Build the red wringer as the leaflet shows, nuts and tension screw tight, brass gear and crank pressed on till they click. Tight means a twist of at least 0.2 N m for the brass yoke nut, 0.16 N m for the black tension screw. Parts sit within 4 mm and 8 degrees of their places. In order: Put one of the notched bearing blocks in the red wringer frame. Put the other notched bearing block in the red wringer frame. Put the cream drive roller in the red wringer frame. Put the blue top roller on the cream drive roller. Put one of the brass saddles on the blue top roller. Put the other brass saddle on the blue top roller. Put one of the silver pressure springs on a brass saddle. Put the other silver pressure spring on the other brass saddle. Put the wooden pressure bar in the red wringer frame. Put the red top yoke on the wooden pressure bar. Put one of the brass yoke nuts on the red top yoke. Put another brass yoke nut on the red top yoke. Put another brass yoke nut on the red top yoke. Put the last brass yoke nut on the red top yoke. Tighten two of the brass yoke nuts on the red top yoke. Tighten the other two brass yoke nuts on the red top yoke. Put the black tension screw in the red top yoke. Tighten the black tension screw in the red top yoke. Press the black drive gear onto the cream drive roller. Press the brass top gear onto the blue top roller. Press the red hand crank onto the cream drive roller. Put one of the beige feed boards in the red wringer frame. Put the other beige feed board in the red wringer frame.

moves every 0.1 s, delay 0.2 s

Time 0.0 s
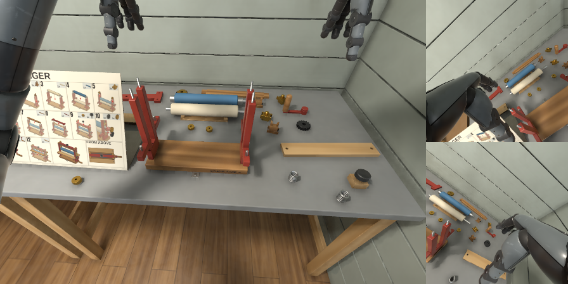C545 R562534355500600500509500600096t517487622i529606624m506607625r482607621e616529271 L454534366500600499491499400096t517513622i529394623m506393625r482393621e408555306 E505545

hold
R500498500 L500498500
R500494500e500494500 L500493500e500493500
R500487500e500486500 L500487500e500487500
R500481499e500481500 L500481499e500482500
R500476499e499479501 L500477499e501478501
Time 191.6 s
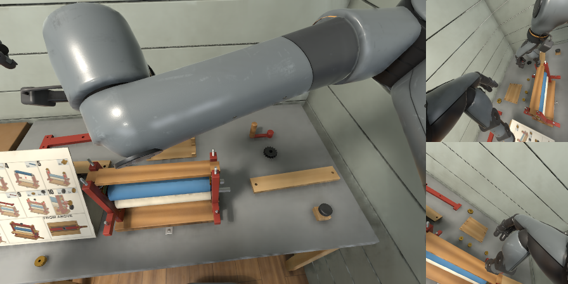C551 R472572320502600500497500600054t517512623i527582625m506582624r484582621e565527310 L414539311501600500443500418096t517513622i529394623m506393625r482393621e374560245 E500550

B500500453
B500500469
L498500499 B501500487
R498500500 L498500498 B508500499
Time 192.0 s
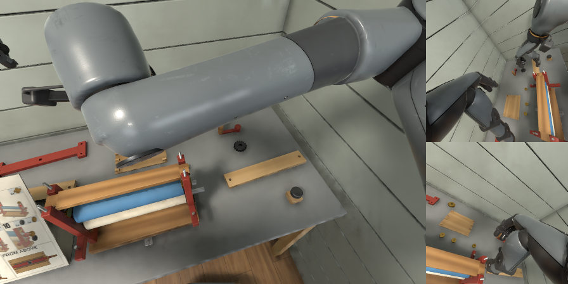C551 R472572319502600500497500600054t517512623i527582625m506582624r484582621e563527311 L414539311500600500443500418096t517513622i529394623m506393625r482393621e373560243 E500550

L498500499 B522500502
B537500501
B547500500
B549500499
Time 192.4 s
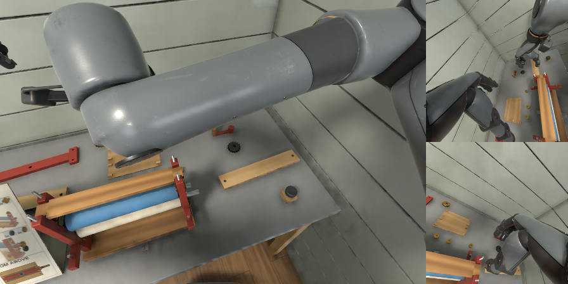C550 R471571320502600501497499600054t517512623i527582625m506582624r484582621e562527314 L413538311500600501443501418096t517513622i529394623m506393625r482393621e373560245 E500551

B544500499
B533500499
B517500500
hold
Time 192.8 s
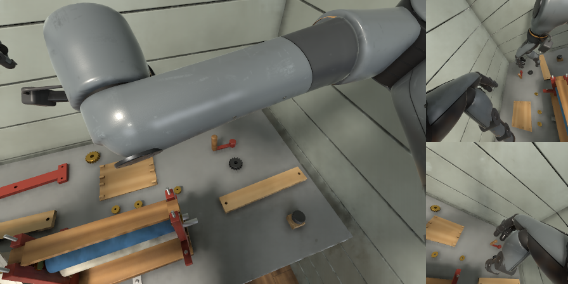C551 R471572319502600499497501600054t517512623i527582625m506582624r484582621e562526310 L413539310500600499443499418096t517513622i529394623m506393625r482393621e373560241 E500550

hold
hold
hold
R500501503
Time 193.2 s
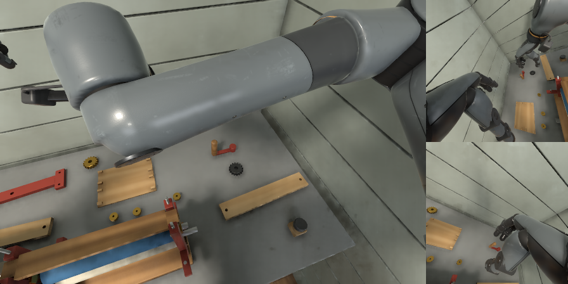C550 R471572320502600500497500600054t517512623i527582625m506582624r484582621e562527312 L413538311500600500443500418096t517513622i529394623m506393625r482393621e373560243 E500550

hold
hold
hold
hold
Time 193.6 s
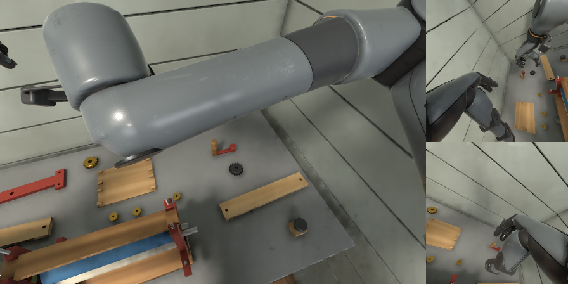C551 R471572319502600500497500600054t517512623i527582625m506582624r484582621e562527311 L413539310500600500443500418096t517513622i529394623m506393625r482393621e373560242 E500550

L495500506500498500500t500499500i500501500m500501500r500501500
L488500513500497500500t500494502i499506501m500507500r501507500
L482500519500495500500t500489502i499511501m500512500r501512500
L477500523500493500500t500486501i499515501m500512500r501512500
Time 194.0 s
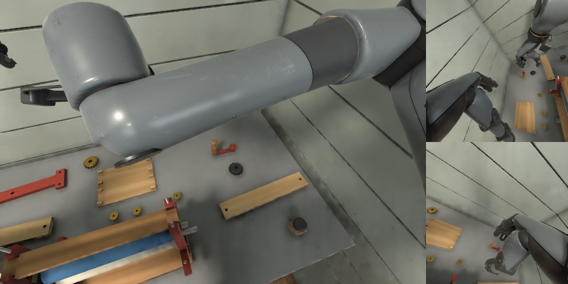C550 R471572320502600500497500600054t517512623i527582625m506582624r484582621e562527311 L412539311500600500444500417096t517512622i529394624m506393625r482393621e373560242 E500550

L472500529500492500500t500487500i499513500m500512500r501512500
L468500534501491501500t500490499i499512500m500512500r501512500
L465500537501489501500t500495500i500504500m500510500r501510500
L464499538501489500500t500494500i500504500m500505500r500505500
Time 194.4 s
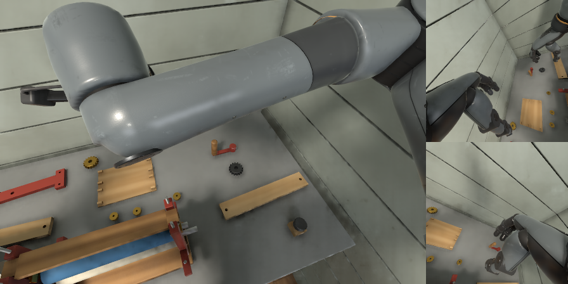C550 R471572320502600500497500600054t517512623i527582625m506582624r484582621e562527311 L403539322501600499452500412074t517498624i528410625m506407625r483407621e373555243 E500550

L464499538501490500500t500495500i500501500m500499500r500503500
L465500536501490501500t500488500i500506500m500501500r500501500e505461501
L471499526501491501500t500499500i500501500m500501500e505468501
L478498515501493501500t500492500i500505500m500505500e505478500
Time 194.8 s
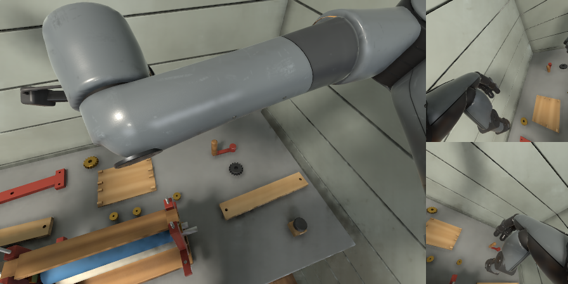C551 R471572320502600500497500600054t517512623i527582625m506582624r484582621e562527311 L387539338501600499467499406059t517491624i527416625m506415625r484416621e374543245 E500550

L481499511501495501500t500504500i500498500m500501500e506477497
L479499509501495500500e503489503
L474499505501493500500m500499500e499505506
L464501495501491500500i500499500e497511501
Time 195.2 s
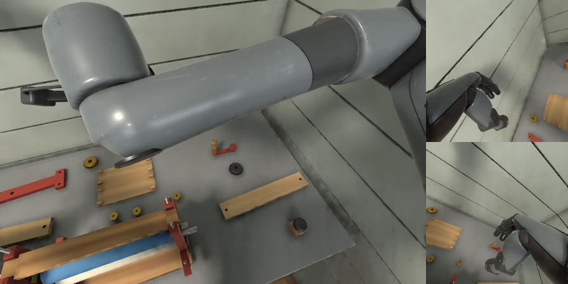C551 R471572320502600500497500600054t517512623i527582625m506582624r484582621e562527311 L375539347500600499478499402051t517485624i527419625m506418625r484417621e376529245 E500550

L455501484500490500500e497512495
L452500478500489501500e496514495
L453498477500489501500
L454499477500490501500
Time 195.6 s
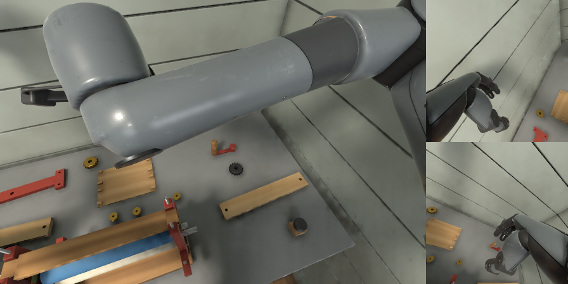C551 R471572319502600500497500600054t517512623i527582625m506582624r484582621e562526311 L358539343501600500492500400056t517489624i527417625m506417625r484417621e375535244 E500550

L454500478500490501500
L453500479499490500500
L457506480499490500500
L465519483500491501500
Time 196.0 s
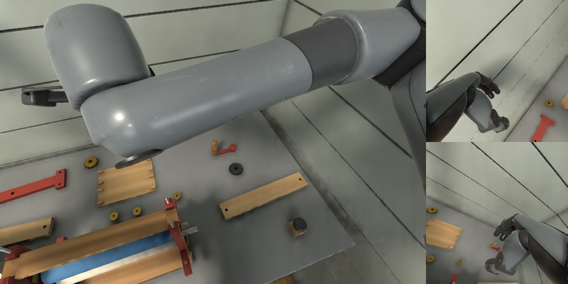C551 R471572320502600500497500600054t517512623i527582625m506582624r484582621e562527311 L337539333501600500508500400056t517489624i527417625m506417625r484417621e374538244 E500550

L477535489500492501500
L489545496500495501500e496533489
L497550500499497501500
L501551500499497500500
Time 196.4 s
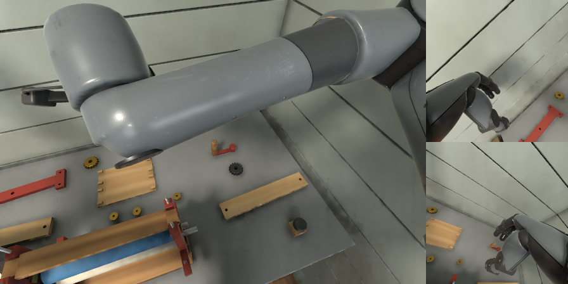C550 R471572320502600500497500600054t517512623i527582625m506582624r484582621e562527311 L324550327501600501520500402056t517489624i527417625m506417625r484417621e373548241 E500550

L502551500500497500500
L501552500500497500500
L500552500500497500500
L500552500500497500500
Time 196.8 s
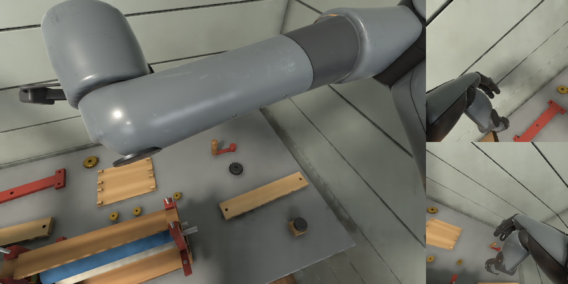C551 R471571320502600500497500600054t517512623i527582625m506582624r484582621e562526311 L324572327500600500525500403056t517489624i527417625m506417625r484417621e373562236 E500550

L501552500500497500500e506522489
L501552500500497500500e507520490
L501551500500497500500e507520493
L500552500500497500500e507519495
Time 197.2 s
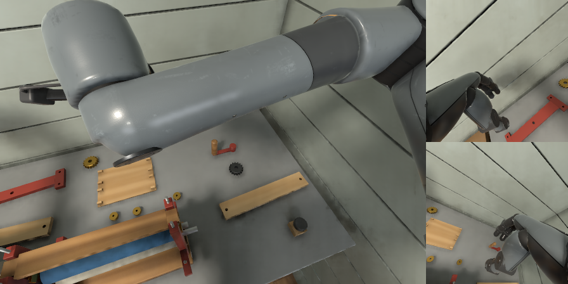C551 R471571320502600500497500600054t517512623i527582625m506582624r484582621e562526311 L324593327500600500529500404056t517489624i527417625m506417625r484417621e376571232 E500550

L500552500500497500500
L500552500500497501500
L500551500501497501500
L500549500501497500500
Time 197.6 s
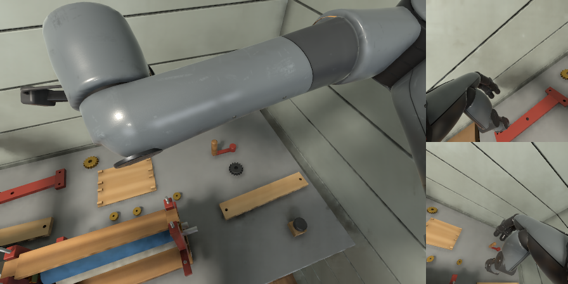C551 R471572320502600500497500600054t517512623i527582625m506582624r484582621e562527311 L324619327500600499534499406056t517489624i527417625m506417625r484417621e380582230 E500550

L501545500500497500500
L501539500500497500500
L500531500
L500522499500499501500
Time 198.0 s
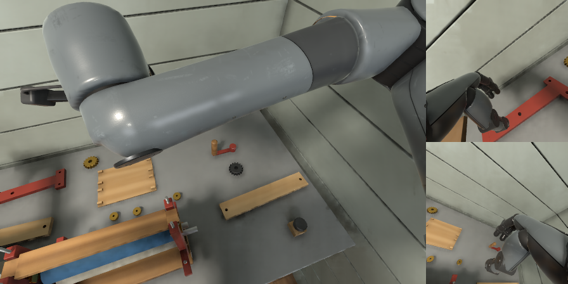C551 R471572320502600500497500600054t517512623i527582625m506582624r484582621e562527311 L324640327500600500538500408056t517489624i527417625m506417625r484417621e383589232 E500550

L502516499500499500500
L502513499
hold
hold
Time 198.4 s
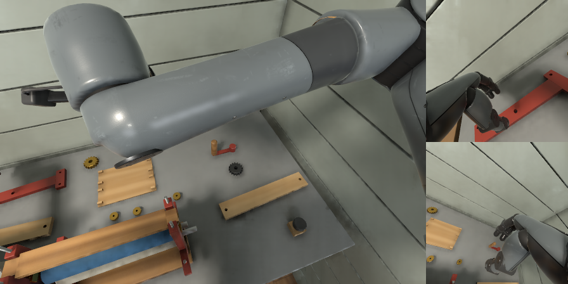C550 R471572320502600500497500600054t517512623i527582625m506582624r484582621e561527312 L322646328499600501540501408056t517489624i527417625m506417625r484417621e384591234 E500550

hold
L502515500
L503522501
R497501503 L498503502500500500500
hold
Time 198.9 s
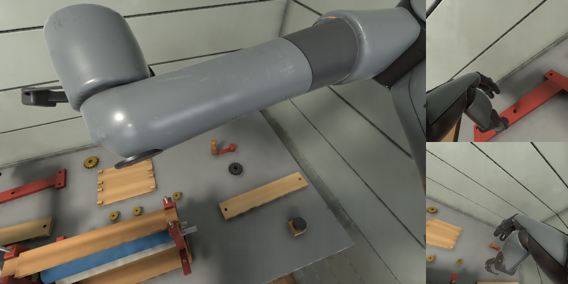C550 R471572320502600501497500600054t517512623i527582625m506582624r484582621e561527312 L322647328499600501540502408056t517489624i527417625m506417625r484417621e384591235 E500550

L498502502500500500500
R497501503
L499505500499500499500
L497504502500500500500
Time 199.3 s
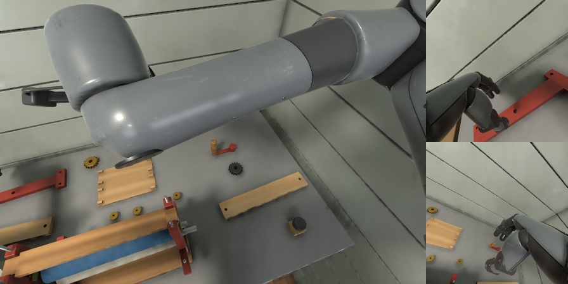C550 R471572320502600500497500600054t517512623i527582625m506582624r484582621e560527312 L321646329498600502540503408056t517489624i527417625m506417625r484417621e383591235 E500550

L496504503500500500500e497495498
Le494490497
R495501502 L497507499e493488495
L496505497e495491496
